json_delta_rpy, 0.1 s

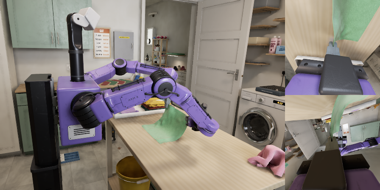R 627 -93 965, 15 97 -18, -98 17 7, 2. L 621 145 970, -7 0 -100, -100 -3 7, 2. Base. Camera -8 -959 1357, 37 90 -24, 93 -37 2

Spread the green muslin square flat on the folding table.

{"right": {"grip": 0.00}, "left": {"grip": 0.00}}
